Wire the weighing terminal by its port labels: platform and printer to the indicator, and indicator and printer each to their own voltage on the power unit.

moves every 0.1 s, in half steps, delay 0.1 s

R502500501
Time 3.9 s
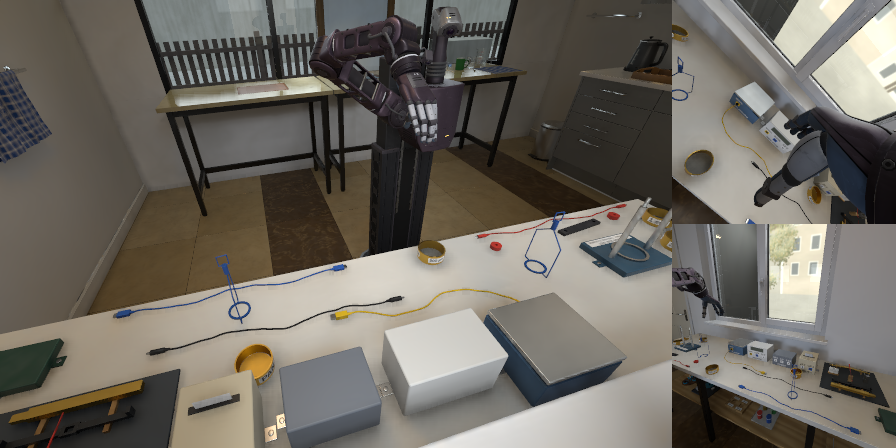C535 R544555417500600500536500407081t513490603i518589604m503590605r489590602l476588586e493525488

Rm500499500
Ri498500500m500484499r500491501l500498501
Ri496500500m500463488r500464495l502480506
Ri496500500m501453468r502446473l505455497
Ri497500500m502464463r502457456l506448473
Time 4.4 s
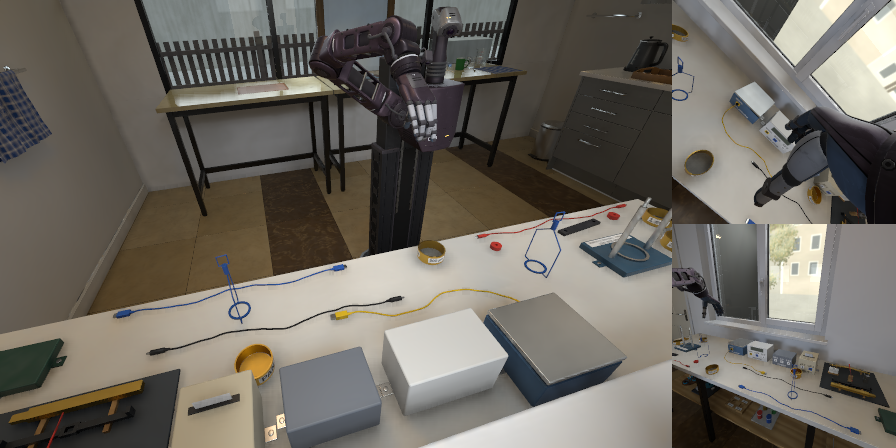C535 R544555417500600500536500407068t513490603i514589604m504553593r489553596l478566591e493525488

Rm501484473r502480463l503468461
Rm501496488l502489470
Rm500499495l500500486
Rm500500496r500500495l501500495
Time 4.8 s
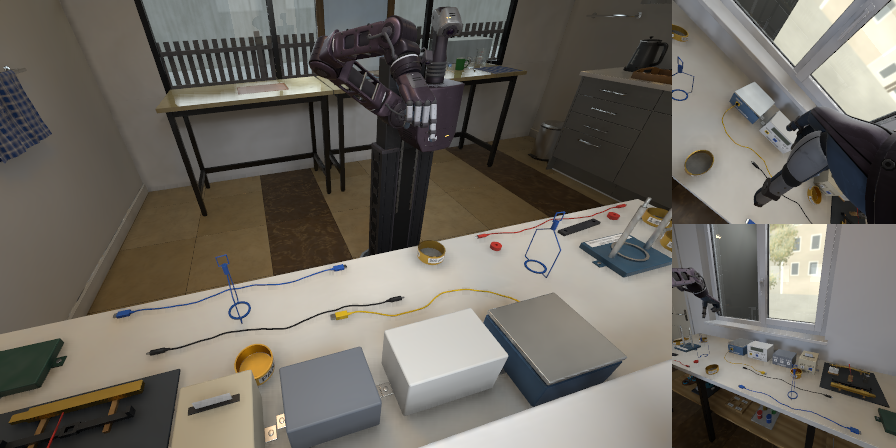C535 R544555417500600500536500407061t513489603i513589604m505537566r491533560l482532554e493525488

R503494502m500500497r500501497
R503484502r500501497e500486500
R502468501r500500499e498470499
R502456501e498458499
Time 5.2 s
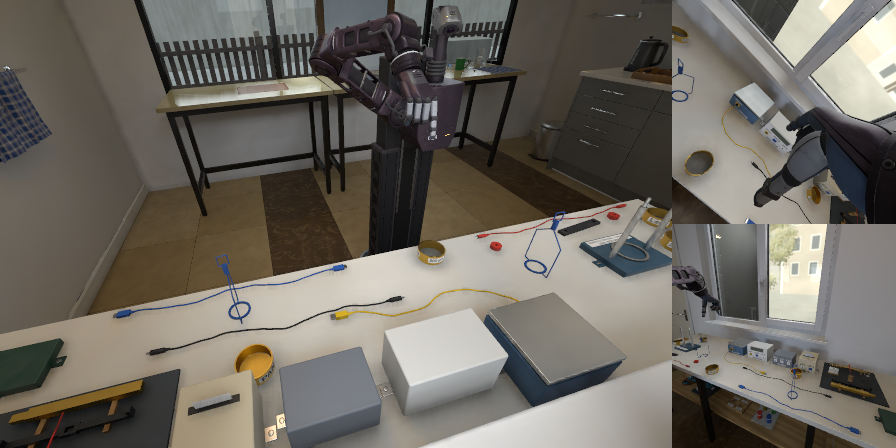C535 R544552417500600500536500407061t513489603i513589604m505537562r492534556l482532550e493524488

R502448501e501454498
R503446500e503452500
R503452500e500456500
R502456501e498460499
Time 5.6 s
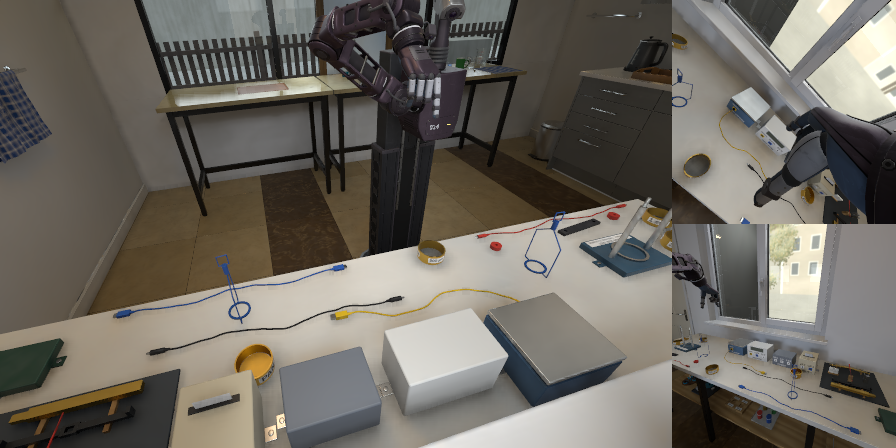C535 R544541417500600500536500407061t513489603i513589604m505537562r492534556l482532550e494514488

R502460501e497462500
R502460501e497462500
R503458502e499460502
R503460502e497460500
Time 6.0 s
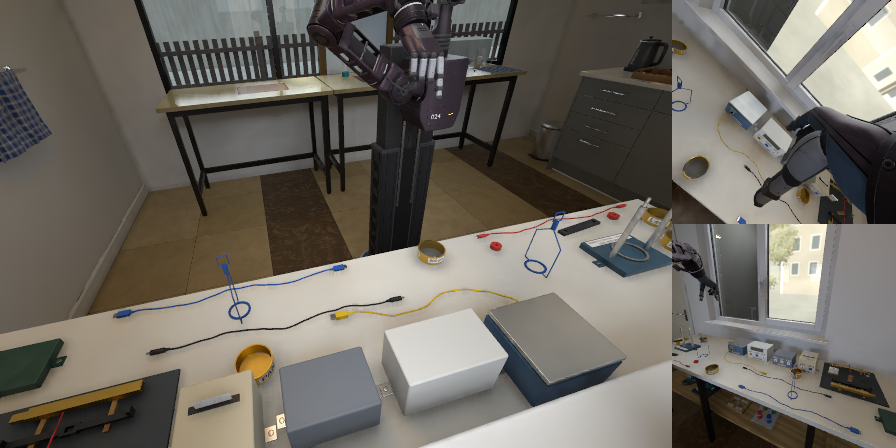C535 R544532417500600500536500407061t513489603i513589604m505537562r492534556l482532550e494505488

R503464502e496462499
R502472501e494468498
hold
hold
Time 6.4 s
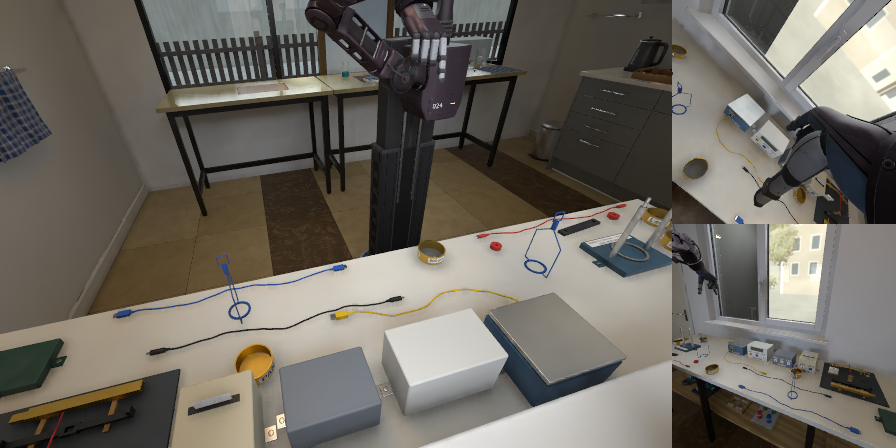C535 R544525417500600500536500407061t513489603i513589604m505537562r492534556l482532550e493497488

hold
hold
hold
B502498499
B509491496
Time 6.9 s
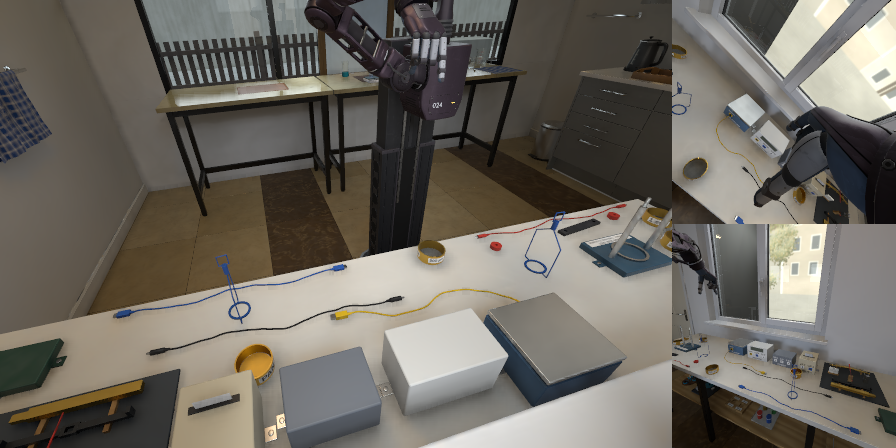C535 R544526417500600500536500407061t513489603i513589604m505537562r492534556l482532550e493496488

B519481492
B529471489
B537464486
B541459484
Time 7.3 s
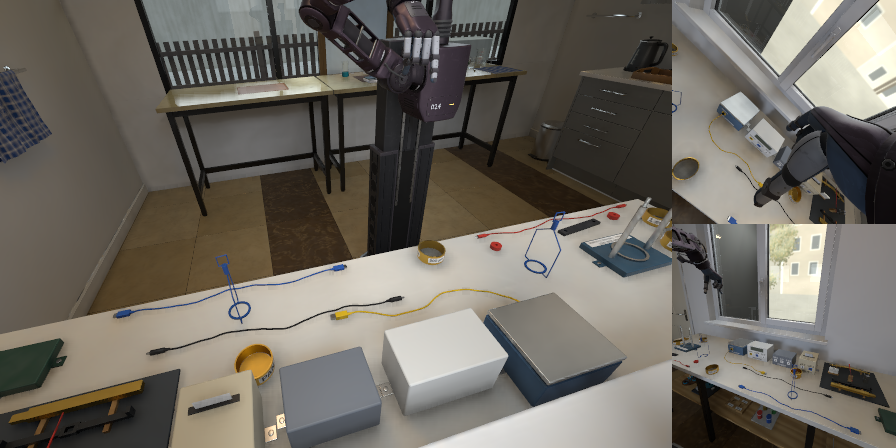C535 R538525409500600500534500406061t513489603i513589604m505537562r492534556l482532550e488496481

B542457483
B541459483
B536465485
B529471488
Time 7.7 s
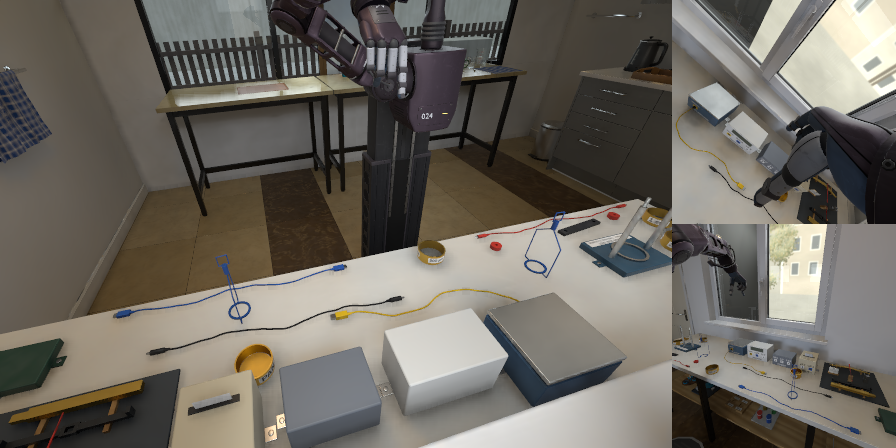C535 R518526384501600500529500404061t513489603i513589604m505537562r492534556l482532550e471496459

B520480492
B509491496
hold
hold
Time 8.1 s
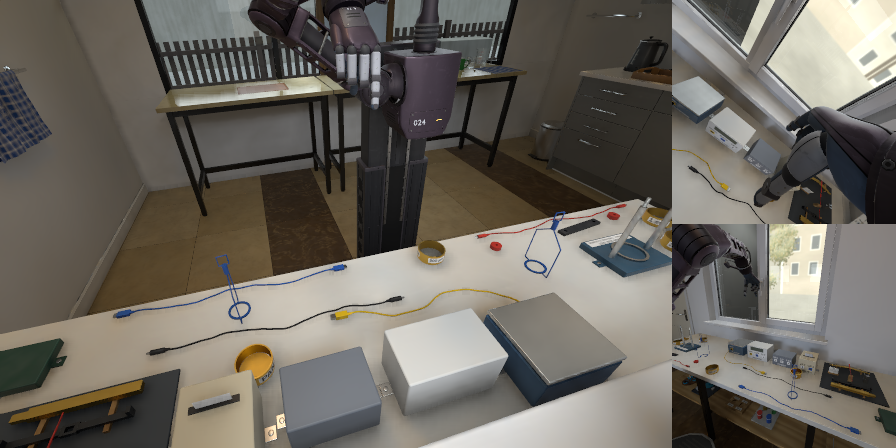C535 R510526376500600501527500404061t513489603i513589604m505537562r492534556l482532550e467496454

hold
hold
hold
hold
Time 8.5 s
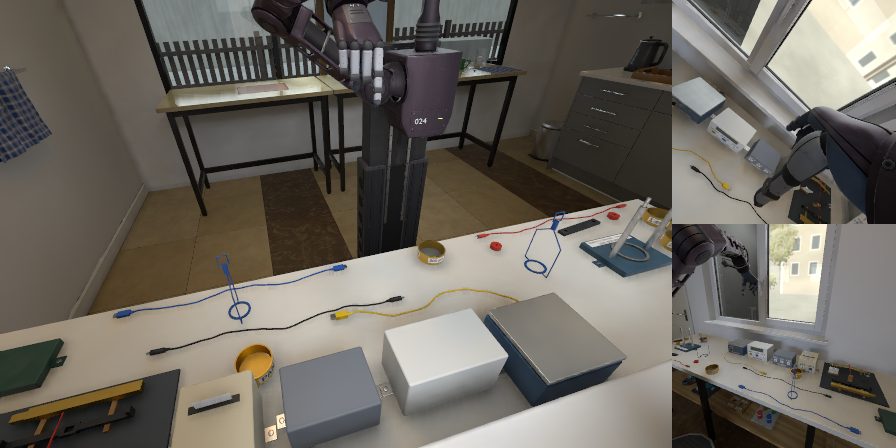C535 R511525378500600500527500404061t513489603i513589604m505537562r492534556l482532550e467496454

hold
hold
hold
hold
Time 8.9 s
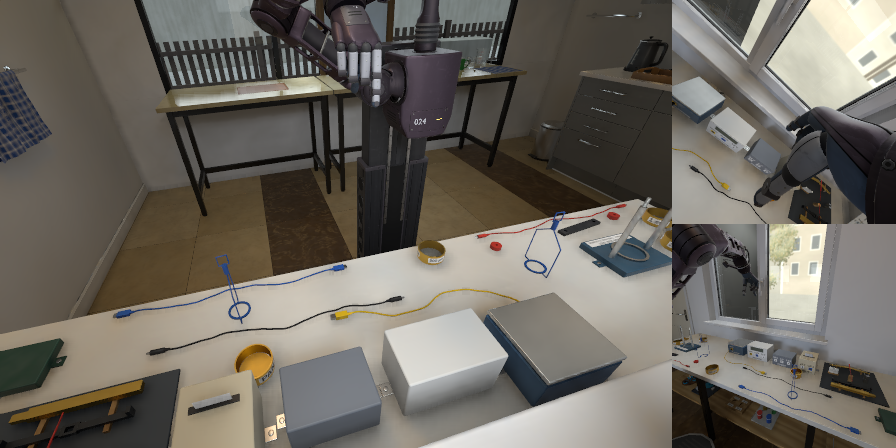C535 R511526378500600500527500404061t513489603i513589604m505537562r492534556l482532550e467496454

R498502499
R491504499500504500500
R478510499500508500500
R462518498502512501500
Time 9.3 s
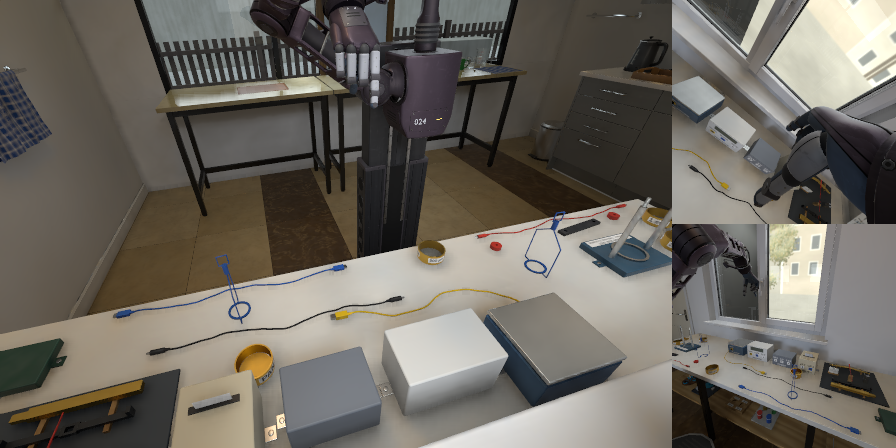C535 R510526377500600500526500403061t513489603i513589604m505537562r492534556l482532550e467497454

R448526498502516501500e482518512
R436534497502520501500e480522515
R428546498503522502500e475530514
R421556501506524502500e472538515
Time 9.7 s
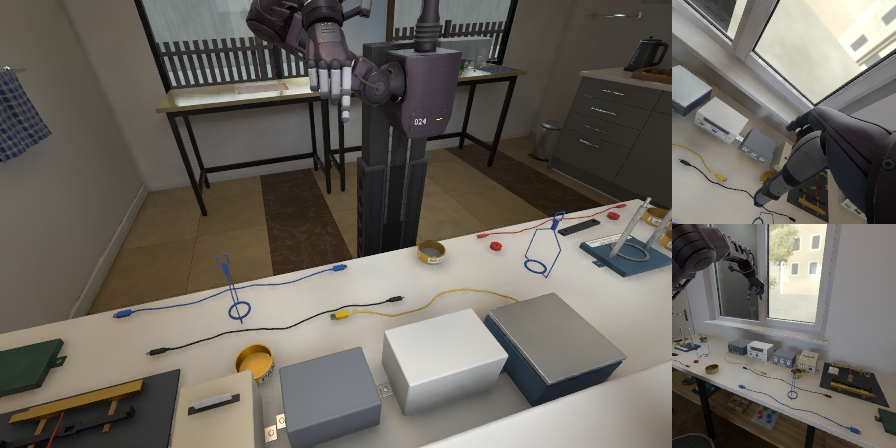C535 R497533376500600501513501401061t513489603i513589604m505537562r492534556l482532550e461502457

R417568503508526503500
R418580506508528503500
R421594508509528504500
R430604512512524504500e474560506
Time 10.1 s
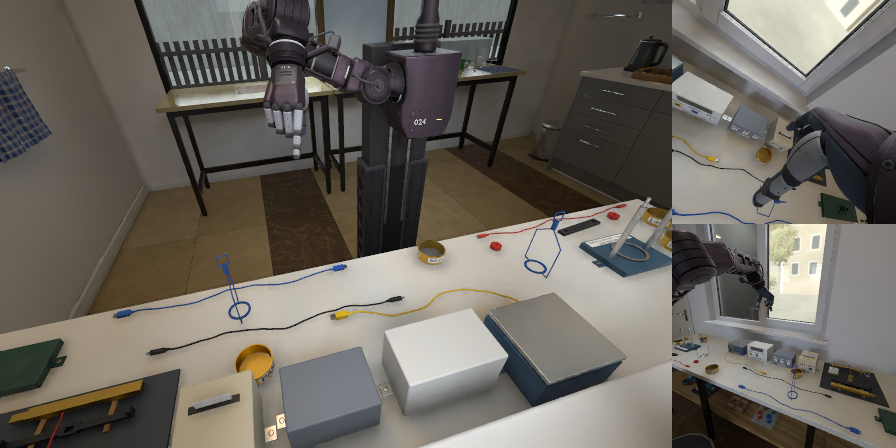C535 R481546377500600506496506400061t513489603i513589604m505537562r492534556l482532550e456510459

R442614513514522505500e476566500
R456624513515518506500e479572495
R472628512514514508500e485576487
R490630510515510510500e491572481
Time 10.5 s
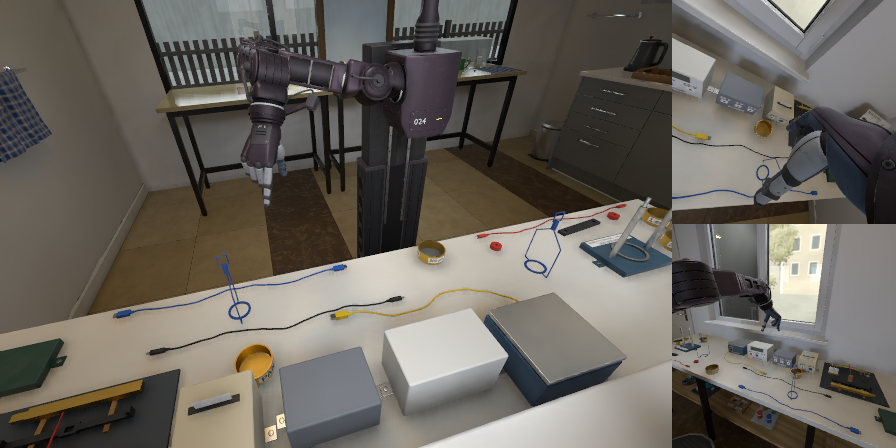C535 R468570380500599516480515403061t513489603i513589604m505537562r492534556l482532550e451524460

R509624509514506512500e497570473
R524620505512500514500e504566466
R536612501511494515500
R546602498508490516500e514560456
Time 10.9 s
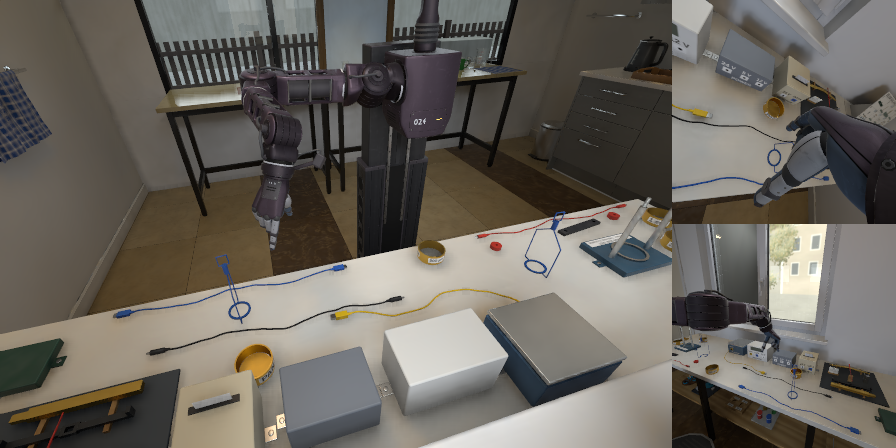C535 R469600381491596527474524406061t513489603i513589604m505537562r492534556l482532550e451542452

R553588494505486518500e519556455
R559574490499480522500e524536448
R559560485497478522500e530522443
R558548484495476524500e532514444
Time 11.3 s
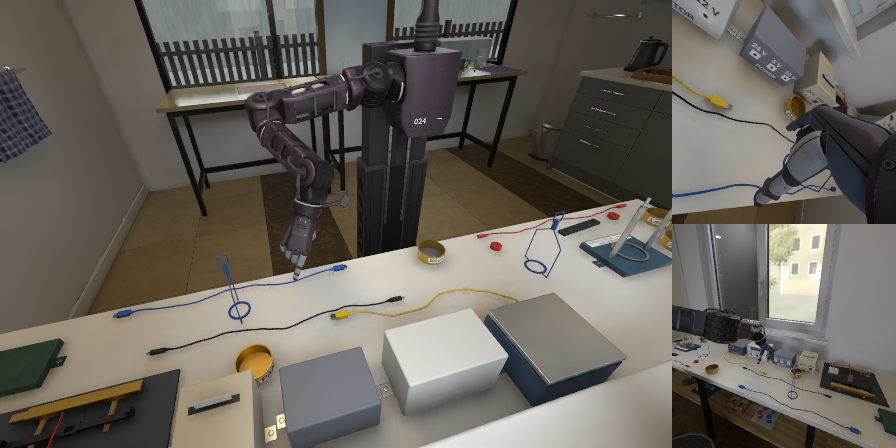C535 R478617380478593528480524405061t513489603i513589604m505537562r492534556l482532550e455550444

R554538482493476524500e534514448
R550526481491474523500e533508453
R545516481489474522500e534502455
R538506480487476522500e530494460
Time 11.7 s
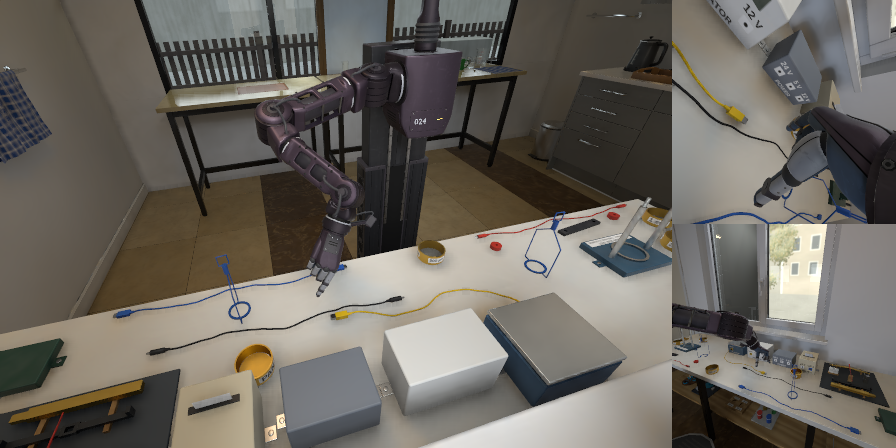C535 R489625376458589517495516401061t513489603i513589604m505537562r492534556l482532550e462553433

R533500481486478520500e526488467
R528496481486478517500e527486468
R523494482487480515500e524486473
R519492484490484515500e521488478
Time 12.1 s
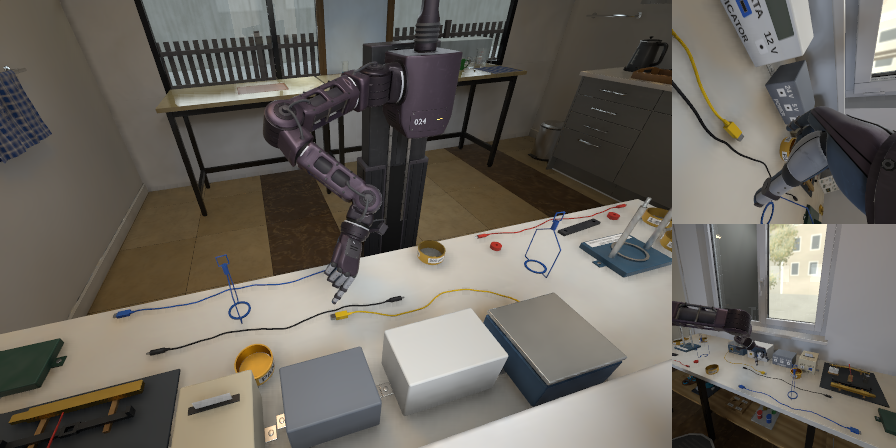C535 R495625370443582500510507401061t513489603i513589604m505537562r492534556l482532550e469551425

R516490487492486511500e517490483
R511492491493490507500e510490490
R506494495494492505500e507494493
R504496498e506496495
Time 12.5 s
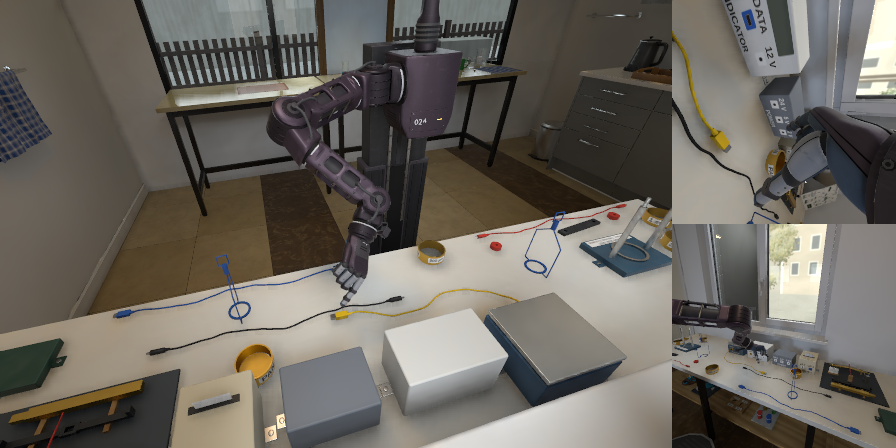C535 R498624367437577488520501402061t513489603i513589604m505537562r492534556l482532550e473548421

hold
R502498501
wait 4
R503498502
hold
R503498502
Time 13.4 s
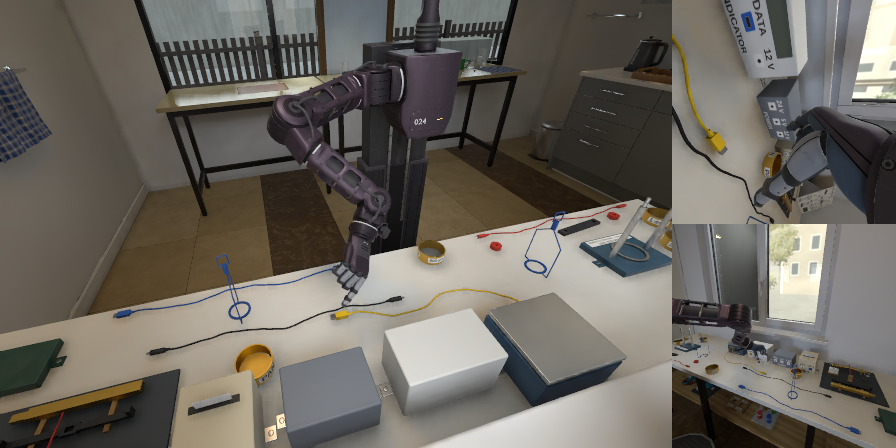C535 R498623366436576486522500402061t513489603i513589604m505537562r492534556l482532550e473547420

hold
hold
R500518503t500505501i500495501
R500540503499500502500t500510499i500489497
R499554502t500511495i500487492
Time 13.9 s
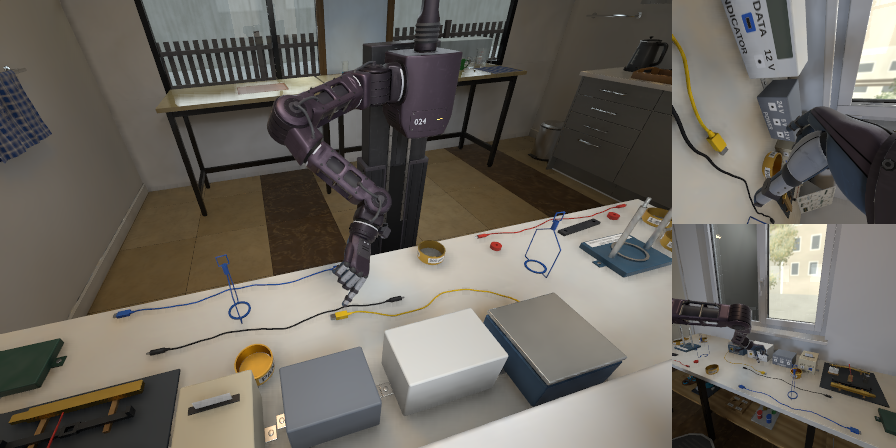C535 R499624366437576486522500402059t513490604i513587604m505537562r492534556l482532550e474548420

R499556502t500513489i500487487e512540496
R498546503t500511488i500489490
R498532503500500500500t500512491i500489494
R500516503t501511495i501490498
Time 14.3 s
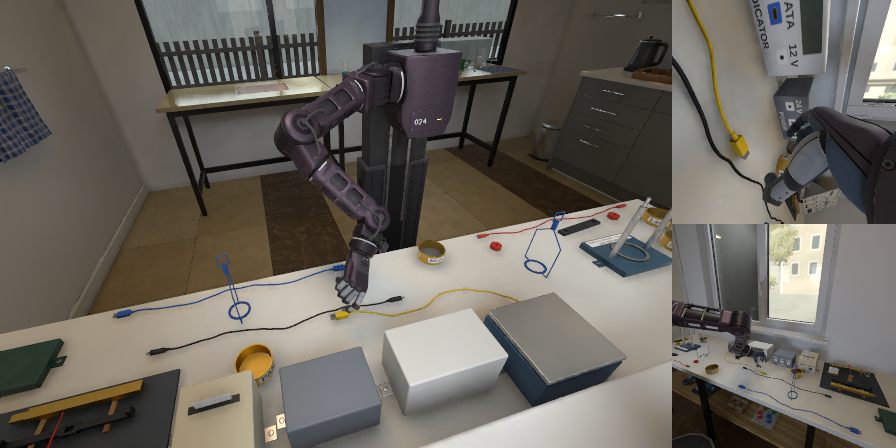C535 R498636366436575486522500402033t513507595i513569593m505537562r492534556l482532550e477555418

Rt501510499i501495500
Rt500504499i500496500
Rt500501500
Ri500499500
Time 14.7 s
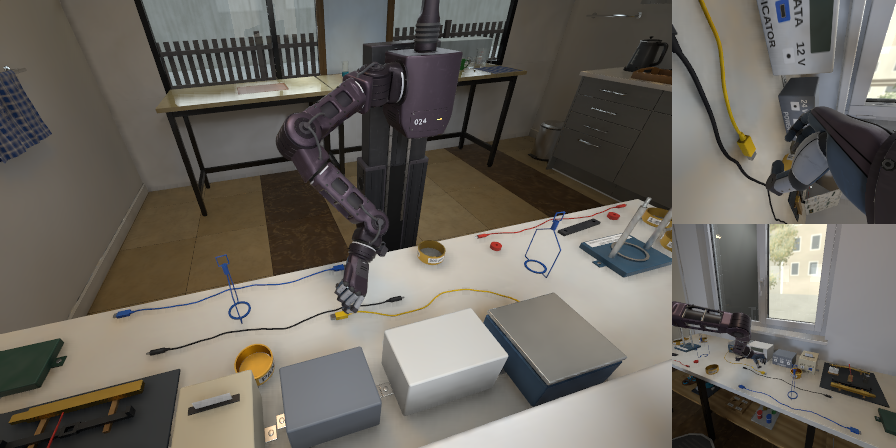C535 R498638367436575486522500402018t514518591i514560592m505537562r492534556l482532550e477557418

Rt500501500
R503504502t500502499i501496499l500500499
R506526502t500503500i500497500l500501500
R508550503t501506499i501494498r500500499
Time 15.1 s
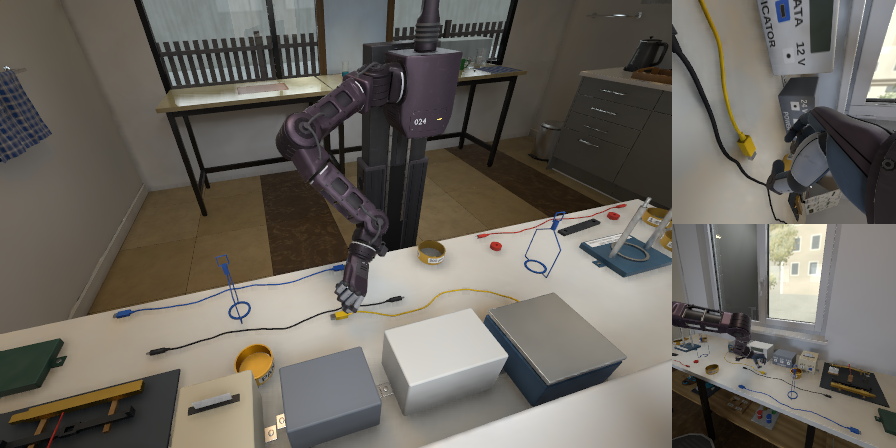C535 R498638367436575486522500402016t514519590i514559591m505537562r492534556l482532550e477557418

R508552503t502516495i503487494m500500498r500500498l500500498
R505542503t500502499i500497499m500500499r500500499l500499500
R503534502t501507498i501493498m500500498r500500499l500500499
R502528501t500493503i498508504m500500501r500500501l500500501
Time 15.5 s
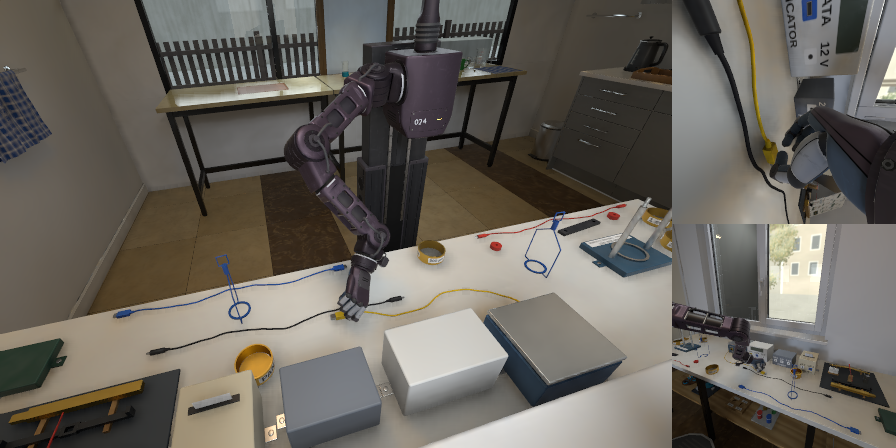C535 R499648367436575486522500402000t515530587i517548588m505537561r492534554l482533549e482563417

R500520503t502494503
Rt504492505i498508503
Rt506491506i499503501m500500501
Rt507491507
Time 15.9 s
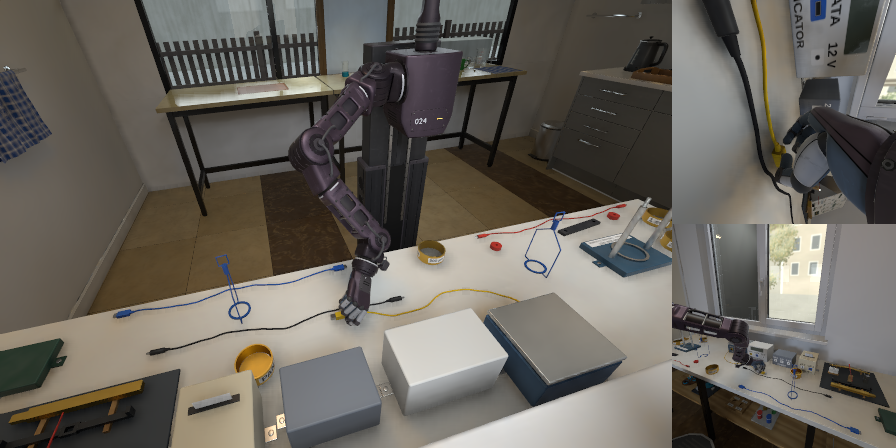C535 R500651367436575485522499402006t509528585i515556592m505536562r492534555l482533550e483565416

Rt507496507i501495500
R497510505t506498506
R495506507t506499505i501495500
R495504504t505499504i500495500
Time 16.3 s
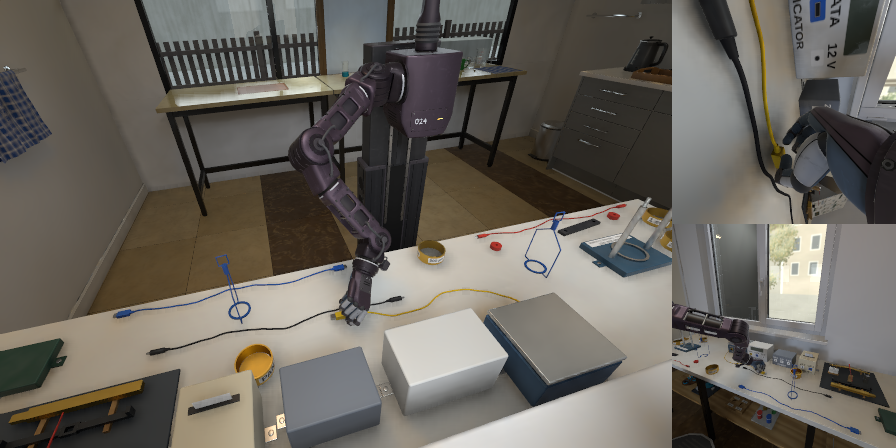C535 R500650367436575485522500402004t509528586i515553592m505536562r492534555l482533550e483565416

R496504502t504499504i500495500
Rt504499504i501495500
R499502502t504500503i500499499
Rt504500503
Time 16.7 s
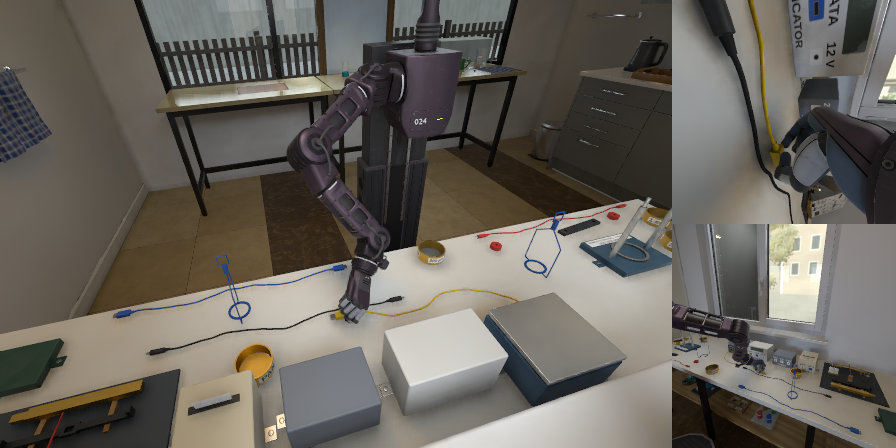C535 R499650367436575485522500402000t511530587i515549593m505536562r492534555l482533550e483565417

R499502502t504501503
R499502502t503501503
R499502502t503502503
R499502502
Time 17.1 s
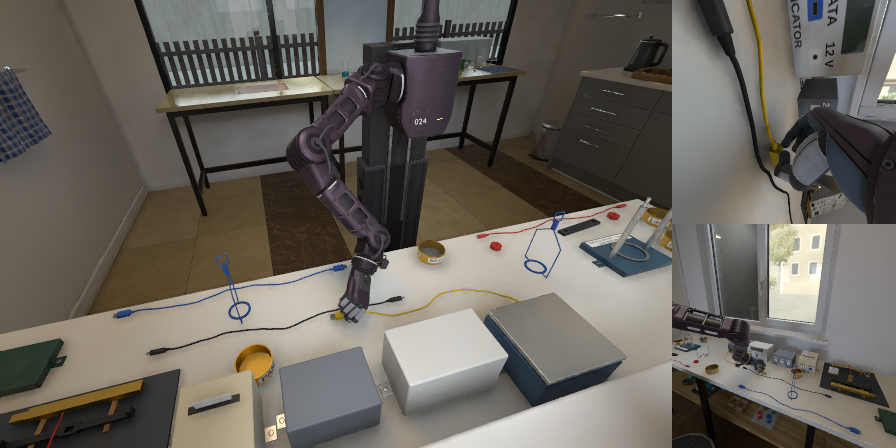C535 R499649367436575485522500402000t512532588i515549592m505536562r492534555l482533550e482564417

R500500500t502502502
hold
Rt502502501
Rt502500501
Rt503501499i501496498m500500499
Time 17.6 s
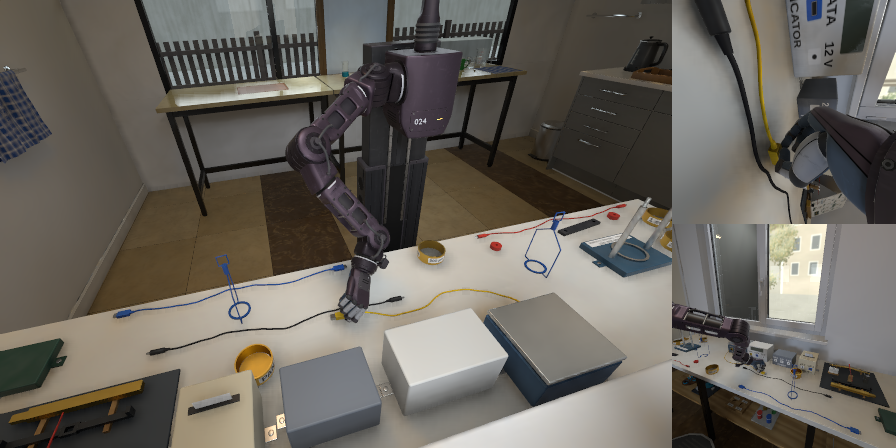C535 R499649367436575485522500402000t513535589i515549592m505536562r492534555l482533550e482564417

R500500500t503504497i502493496m500500497r500500498l501500498
Rt503507496i502490495
Rm500500497r500500497
Rm500500497l501500498
Rr500500498
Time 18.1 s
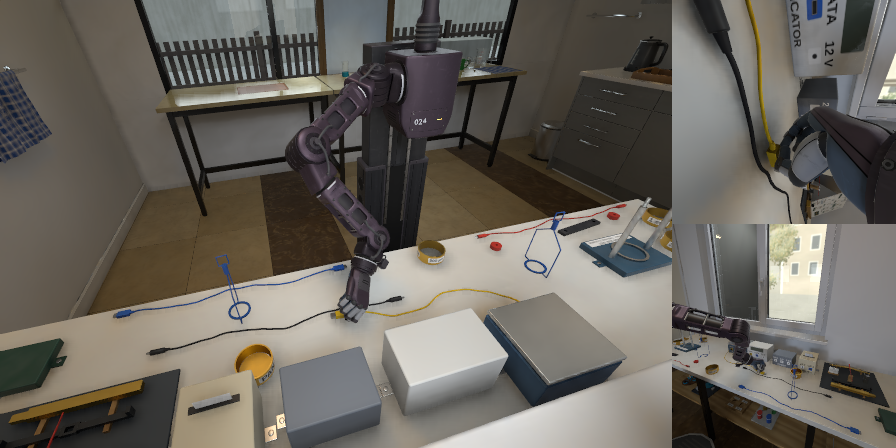C535 R499649367436575486522500402000t514537588i516546590m505536559r492533553l483533548e482564417

Rt502506497m500500497r500500498l500500498
hold
Rt501501499i500498498m501500500
Rt500491502i499507501m500500504r500500503l500500502
Rt500484503i498513501m500500505l500500503
Rt500483504i498513502m499500505
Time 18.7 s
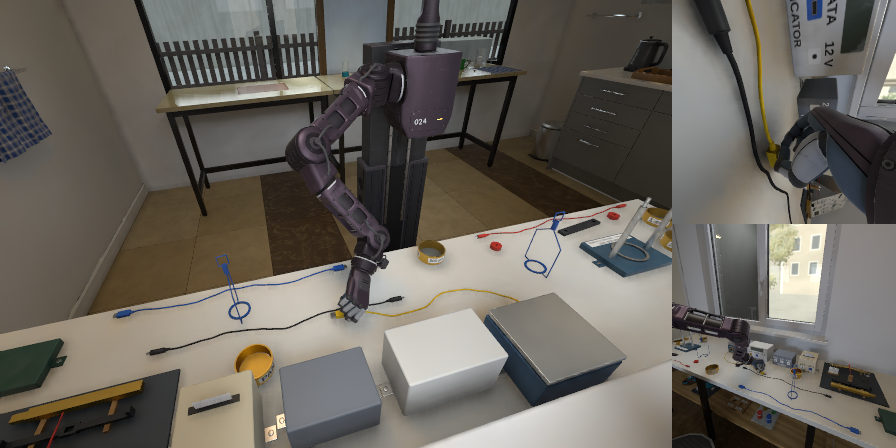C535 R499649367436575486522500402000t514534588i516549590m506536558r492533552l482533547e482564417

Rt501484504r500500502
Rt501488501m500500502l500500502
Rt502491501
Rr500501501
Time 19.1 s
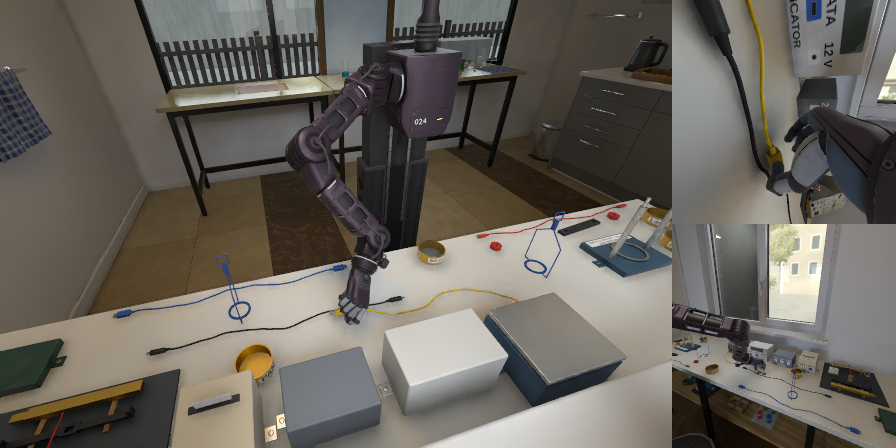C535 R499649367436575486522500402019t514516591i514559592m505536562r492533555l482533550e482564417

Rt500503500
Rt500505500
Rt499505500
hold
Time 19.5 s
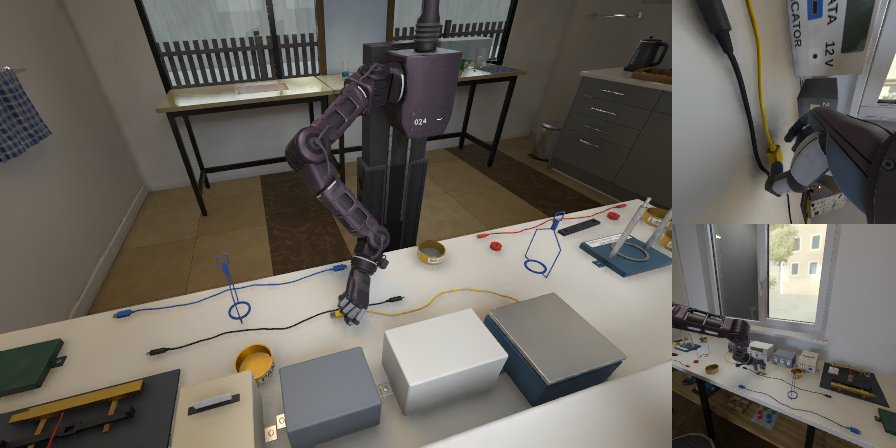C535 R499649367436575486522500402018t514517591i514559592m505536563r492534556l482533550e482564417

hold
R499506502500506500500
R496512499500512500500
R499510492500510500500
R503504485
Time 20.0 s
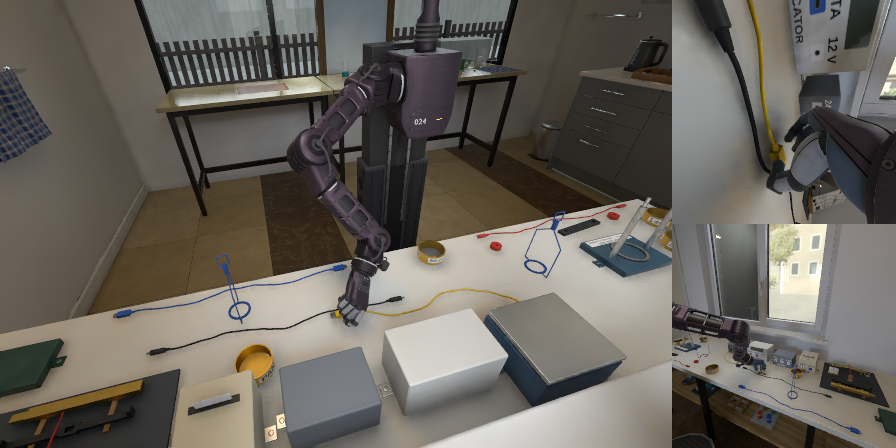C535 R499651367436576488518500402017t514519591i514559592m505536563r492534556l482533550e483565416

R505502482
R504500481
R504500481
R504498483
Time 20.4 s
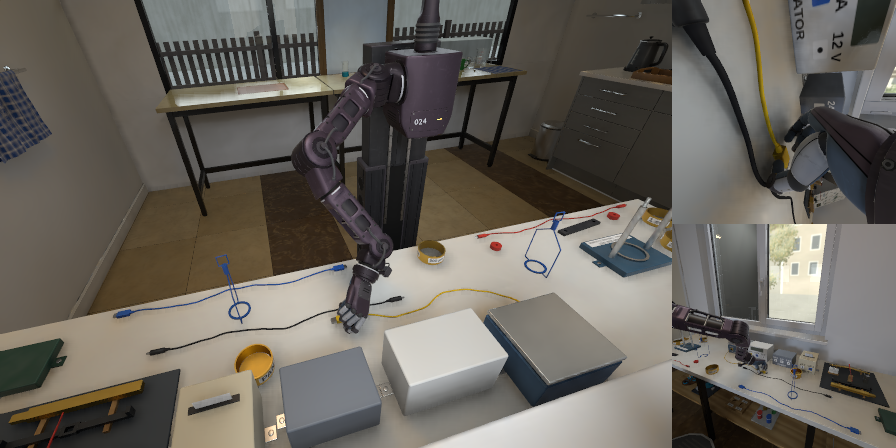C535 R499652362435576490516500401017t514519591i514559592m505536563r492534556l482533550e486567415

R503486492
R500470503
R499454512
R500442514e471462506
